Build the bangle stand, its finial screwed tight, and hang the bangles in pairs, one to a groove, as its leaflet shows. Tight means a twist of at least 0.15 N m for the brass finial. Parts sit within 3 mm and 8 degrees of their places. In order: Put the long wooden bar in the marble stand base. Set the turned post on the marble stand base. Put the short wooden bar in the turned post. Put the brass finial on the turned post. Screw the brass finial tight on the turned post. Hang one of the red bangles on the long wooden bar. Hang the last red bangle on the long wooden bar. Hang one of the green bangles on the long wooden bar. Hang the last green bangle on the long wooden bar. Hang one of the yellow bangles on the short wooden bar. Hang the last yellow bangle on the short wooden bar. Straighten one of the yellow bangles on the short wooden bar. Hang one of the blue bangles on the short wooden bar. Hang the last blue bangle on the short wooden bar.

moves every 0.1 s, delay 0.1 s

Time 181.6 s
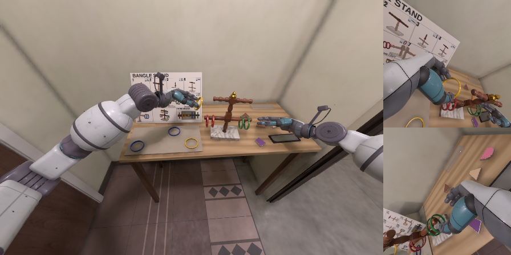C545 R589608376407521531537552577067t521514654i534602655m509602654e663562231 L501584388592539504513478403046t520477653i533412655m509408655e370598291

L525485501500497484500e523523499
L516491501500498490500
hold
hold
hold
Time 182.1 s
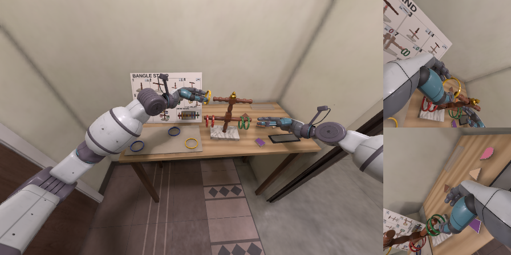C545 R589609376407521531537552577067t521514654i534602655m509602654e663562231 L510578388598521506511475404046t520477653i533412655m509408655e378607291

hold
hold
L504502490500501498500
L508503481500502495500
L513502482500503494500
L516501488500504493500
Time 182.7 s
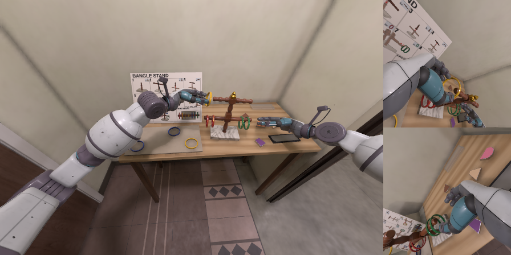C545 R589609376407521531537552577067t521514654i534602655m509602654e663562231 L512579384598518505509475404046t520477653i533412655m509408655e379609288

L515501493500503494500
L511502495500502496500
L506500495500501497500
L501499495
L499499496
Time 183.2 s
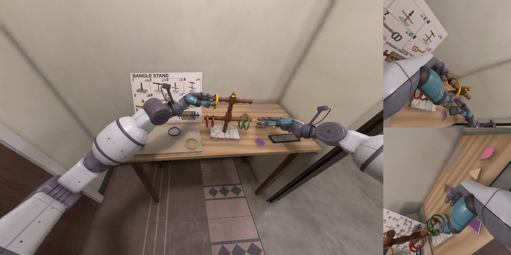C545 R589609376407521531537552577067t521514654i534602655m509602654e663562231 L518579379600509500502474403046t520477653i533412655m509408655e382614286

hold
hold
hold
L500500499
L500500498
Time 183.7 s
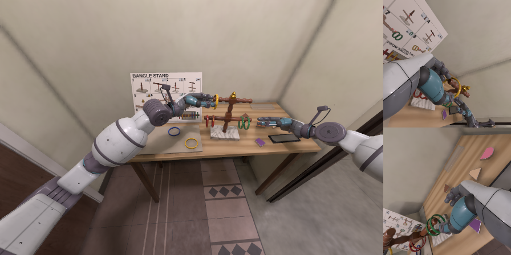C545 R589609376407521531537552577067t521514654i534602655m509602654e663562231 L518579378600508500502474403046t520477653i533412655m509408655e382614286

hold
L500500501
L503501507500501500500
L507502513500502498500e504495510
L513505512500502496500e509499509
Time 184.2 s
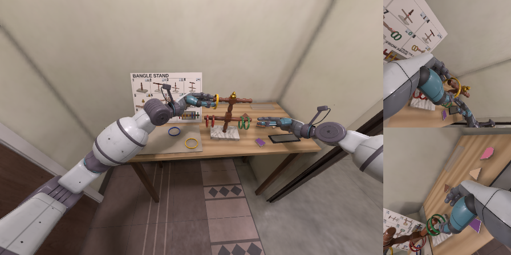C545 R589609376407521531537552577067t521514654i534602655m509602654e663562231 L519579380600508499501474403046t520477653i533412655m509408655e383614287

L519508507500503494500
L520509504500504493500
L517509503500503494500
L510509502500501496500
L504510500t502486498
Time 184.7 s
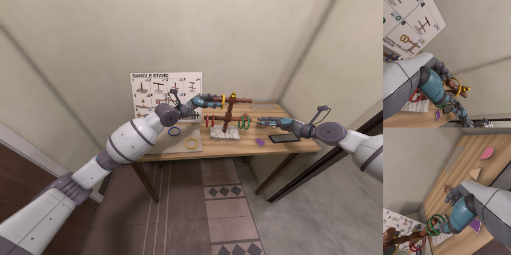C545 R589609376407521531537552577067t521514654i534602655m509602654e663562231 L528583383600497493493475404046t520477653i533412655m509408655e388615290

Lt502490499i500501500m499505499
Lt502498500i500495500m500499499
L500500500t501504500i500491500m500495500
Lt501506500i500491500m500495500
Lt500506500i500495500
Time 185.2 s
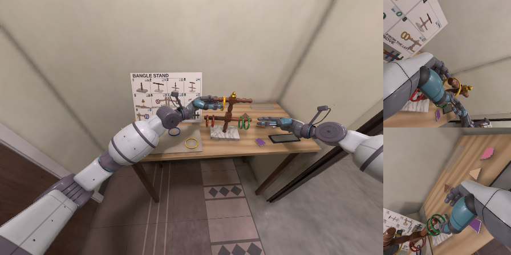C545 R589609376407521531537552577067t521514654i534602655m509602654e663562231 L529585383600497493493475404051t521477653i533406655m509406654e389616289

hold
Lt500501500
hold
hold
Lt500499500
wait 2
L490500500t500503500i500496500m500497500
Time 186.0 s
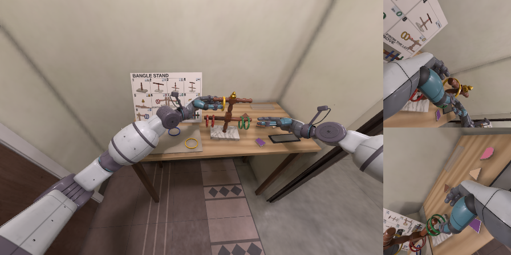C545 R589609376407521531537552577067t521514654i534602655m509602654e663562231 L529585383600497494493475404058t521481653i534403655m509403655e389616289

L479500501t500505500i500495500m500495500
L475499501500499501500
L477497500500497503500
L480495498499494507500
L481493497499490511500e495503492
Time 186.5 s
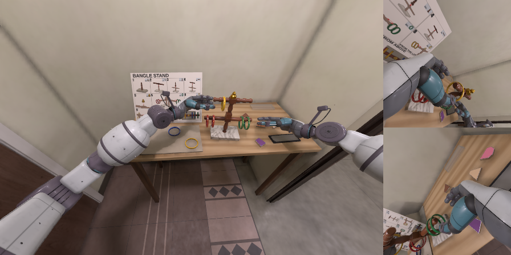C545 R589609376407521531537552577067t521514654i534602655m509602654e663562231 L518584383600500497497474403067t521485653i534398655m509398655e382614286

L481493497500489513500
L481493497500489514500
L484498495500492516500
L489504493500497518500
L493508491500501519500
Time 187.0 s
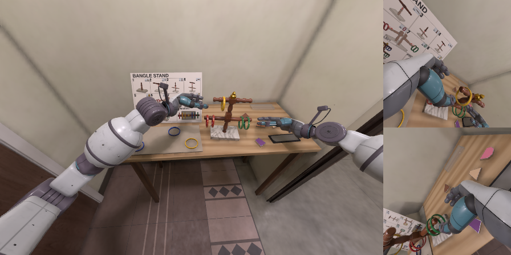C545 R589609376407521531537552577067t521514654i534602655m509602654e663562231 L508583382595526514521476405067t521486653i534398655m509398655e379614284

L495510490500503519500
L495511491499504519500e490476515
L496511491499504519500e492476516
L496511490500504519500
L496512490500504519500
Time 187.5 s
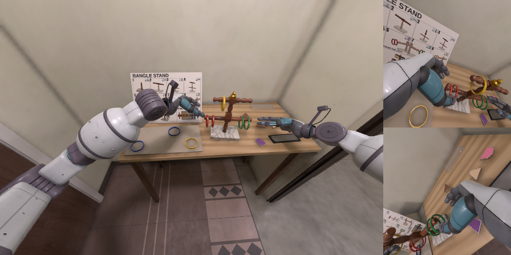C545 R589609376407521531537552577067t521514654i534602655m509602654e663562231 L504590376581557510523484404067t521486653i534398655m509398655e374602291

L497512490499504519500
L497512490499504519500
L497512490499504519500
L498512491500504519500e506484517
L498512491500504519500e508484517
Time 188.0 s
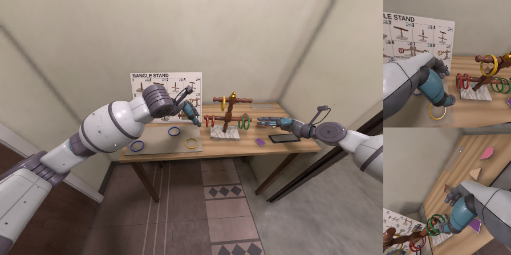C545 R589609376407521531537552577067t521514654i534602655m509602654e663562231 L501598371557582505521491403067t521486653i534398655m509398655e375594298

L497513490499504519500e510487516
L498513489499504519500e512488516
L498514490499504519500
L498513490500504519500
L498514490499504519500
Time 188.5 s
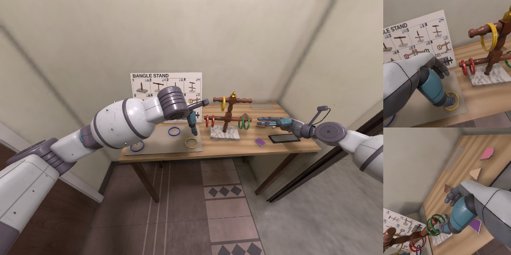C545 R589609376407521531537552577067t521514654i534602655m509602654e663562231 L498606365526597501516497401067t521486653i534398655m509398655e381588307

L498513490499503518500
L498512491500503516500
L500508494500502510500
L500502499500501504500
L500500500
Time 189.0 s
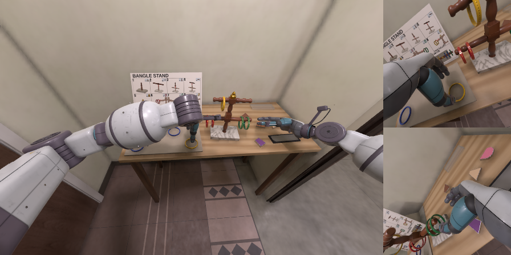C545 R589609376407521531537552577067t521514654i534602655m509602654e663562231 L496612361500600501511501401067t521486653i534398655m509398655e388585313

hold
hold
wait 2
L500512501e498501499
L499523502
L499525502
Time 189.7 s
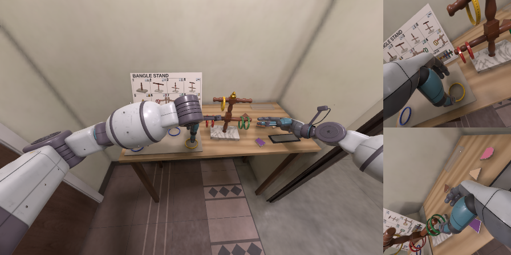C545 R589609376407521531537552577067t521514654i534602655m509602654e663562231 L497614361500600501511501401067t521486653i534398655m509398655e388585313

L499521502
L500517501
L500514500
L500511500500500500500
L499510500
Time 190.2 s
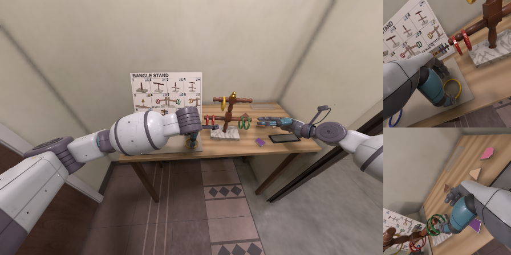C545 R589608376407521531537552577067t521514654i534602655m509602654e663561231 L497625362500600500511500401067t521486653i534398655m509398655e387589310

L499506501
L500503500
L500501500
Lt500497500i500502500m500502500
Lt500493500i500505500m500506500
Lt500490500i500509500m500509500
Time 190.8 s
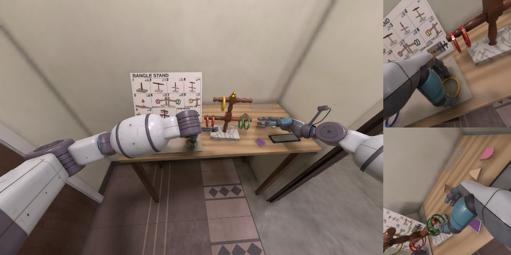C545 R589608376407521531537552577067t521514654i534602655m509602654e663562231 L496627362500600500511500401067t521486653i534399655m509398655e387591309

Lt500488500i500510500m500511500
Lt500489500i500511500m500511500
Lt500490500i500498500m500499500
Lt500495500
Lt501497499i500502499m500505498
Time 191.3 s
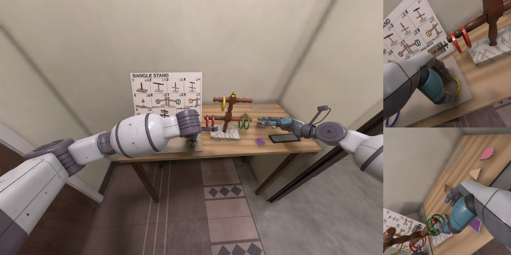C545 R589608376407521531537552577067t521514654i534602655m509602654e663562231 L496627362500600500511500401048t521477654i534410655m509407656e387590309

Lt501493498i499509499m500509498
Lt501488498i499511499m500511498
L500502500
hold
hold
hold
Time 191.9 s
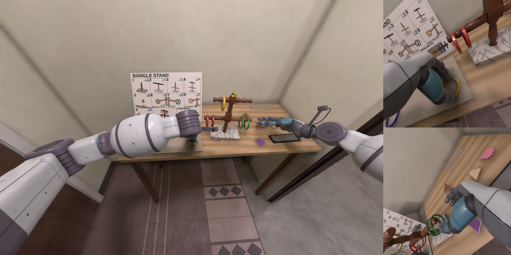C545 R589608376407521531537552577067t521514654i534602655m509602654e663562231 L496627362500600501511501401047t521477653i533411654m509407655e387590309

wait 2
L500492500500500498500e497494501
L501480501500499496500e496491502
L501473504500498491500e492493499
L501473505499498487500
L501474507499498483500
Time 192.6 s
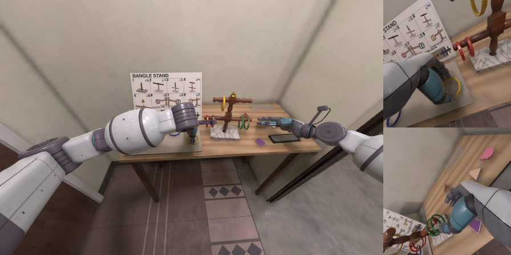C545 R589609376407521531537552577067t521514654i534602655m509602654e663562231 L497619363510600501513499401046t521477653i533412654m509408655e385588309

L501476508500497481500
L501478508500496481500
L502477507500497481500
L502478507500497481500e485504486
L502479508500497481500e486505486
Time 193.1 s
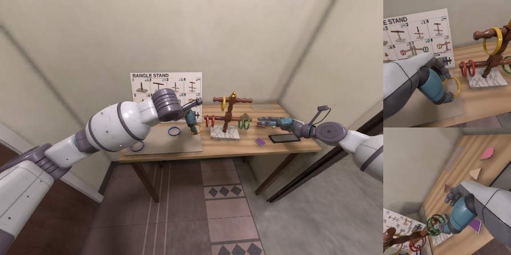C545 R589608376407521531537552577067t521514654i534602655m509602654e663562231 L499605367543590501517493402046t520476653i533412654m509408655e377590303

L502479509500497481500e489508485
L503480509500496480500e492510485
L503481509500496480500
L504482509500497481500
L505482511500497481500
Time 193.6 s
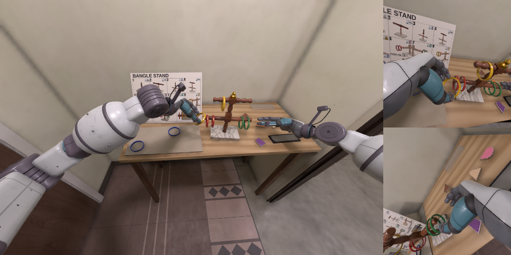C545 R589609376407521531537552577067t521514654i534602655m509602654e663562231 L502593372572570504519486403046t520476653i533412654m509408655e372594296

L506483512500496481500
L506485512500496481500
L507486513500497480500
L508487514500497480500e510520491
L509489514500496482500e513520493
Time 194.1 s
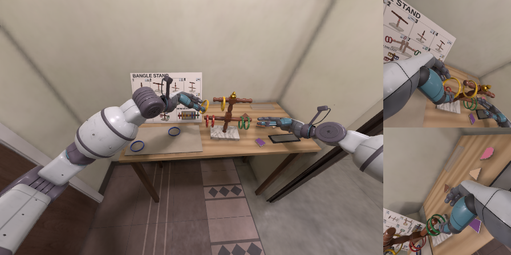C545 R589609376407521531537552577067t521514654i534602655m509602654e663562231 L506583379591540508518479404046t520476653i533412654m509408655e374603290

L508491513500497485500
L507494510500498488500
L503497505500498493500
L501499501
hold
